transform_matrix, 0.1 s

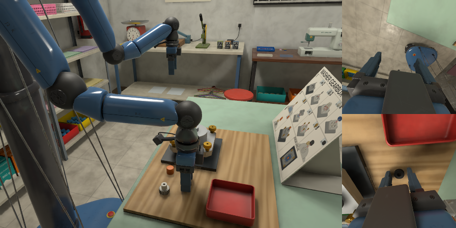R 538 -200 867, -1 0 -100, -5 -100 0, 44. L 415 470 1020, 0 0 -100, 0 -100 0, 94. Base. Camera 577 -752 1367, -13 89 -44, 99 13 -3
right matrix: 0.999 -0.054 -0.006 0.538 -0.054 -0.999 -0.004 -0.200 -0.006 0.004 -1.000 0.867; gripper: 0.044
left matrix: 1.000 0.001 0.000 0.415 0.001 -1.000 0.000 0.470 0.000 0.000 -1.000 1.020; gripper: 0.094
base: 0.000 0.000 0.000

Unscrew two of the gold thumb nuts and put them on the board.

right matrix: 0.999 -0.054 -0.006 0.538 -0.054 -0.999 -0.004 -0.200 -0.006 0.004 -1.000 0.870
left matrix: 1.000 0.001 0.000 0.417 0.001 -1.000 0.000 0.461 0.000 0.000 -1.000 1.019; gripper: 0.054
